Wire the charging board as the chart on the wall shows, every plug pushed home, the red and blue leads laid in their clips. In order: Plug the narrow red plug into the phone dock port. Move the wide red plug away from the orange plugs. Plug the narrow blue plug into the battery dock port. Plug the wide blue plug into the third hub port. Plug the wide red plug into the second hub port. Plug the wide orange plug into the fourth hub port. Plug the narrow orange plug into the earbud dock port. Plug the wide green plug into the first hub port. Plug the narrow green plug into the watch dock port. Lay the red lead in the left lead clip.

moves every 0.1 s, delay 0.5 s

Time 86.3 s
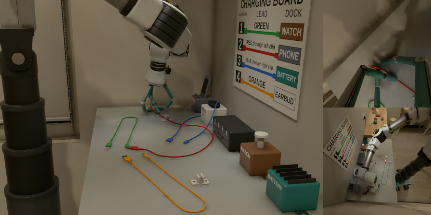C515 R488592564488596525543528414042t500554654i513507668m487508667e498501459

Ri483495487m518496487
Ri482496487m519497487
hold
Ri483496489m518497489
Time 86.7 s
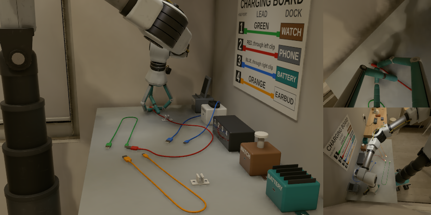C515 R488592564488596524543527414032t500553654i506502667m493502668e498501459

hold
hold
R498498501497500499500
R499495501494502497500
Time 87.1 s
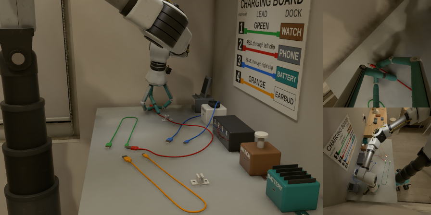C515 R488592564488596524543527414030t500552655i505500663m493500665e498501459

R504494502491510498500
R512494501491521501500
R517496501492530504500
R520498501494535506500
R520499501496536507500
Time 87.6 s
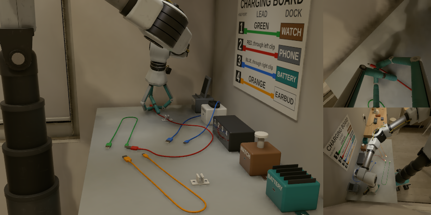C515 R488592564488596524543526414030t500552655i505500663m493500664e498501460

R518499501498534507500
R513501500499525505500
R508502500500515503500
R503503500500507501500
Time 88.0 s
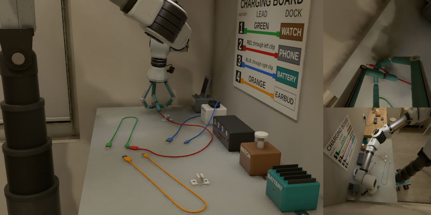C515 R492590563491598516525517405031t500553654i506498663m494500663e498499465

R501501501
hold
hold
hold
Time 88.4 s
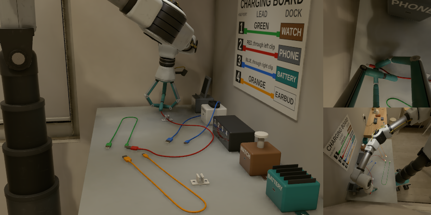C515 R498590564489598516485514402031t500553654i506498663m494500663e498499465

Rt500467511i503507505m498506505
R499497501t500433517i509511507m492510506
R498496501t500440511i510513506m491511505
R498494500t500468502
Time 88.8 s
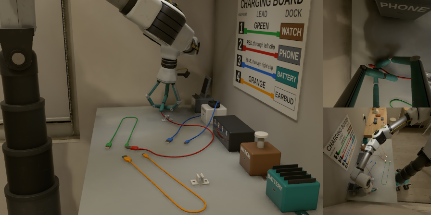C515 R499591564489598516479514403031t500553654i506498663m494500663e497500465

R498491500501500498500t500489498i501501499m499500499
R499488500501500496500t500497499i498497498m501497499
R499485500502499493500
R499483500503499491500m501498499
R499481500504499490500
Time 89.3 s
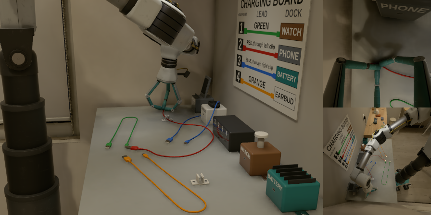C515 R499591564489598516479514403011t500495670i513508669m487508669e497500465

R499479501504499491500
R499483500503500494500
R499489500
R499495500500500499500
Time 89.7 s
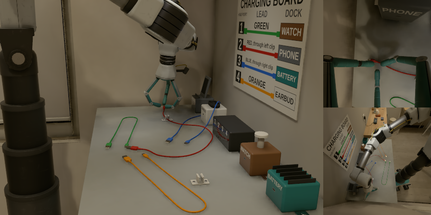C515 R499587564493598518480516403018t500485668i514508668m486508668e499498464

hold
hold
hold
Rt500507506
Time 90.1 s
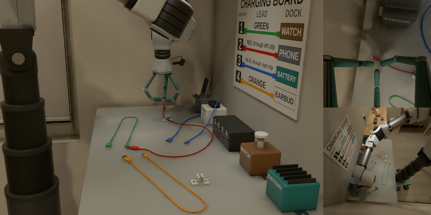C515 R500581564503597522483522404017t500485668i513508668m487507667e502495460

hold
Rt500507506
Rt500507505
Rt500507505
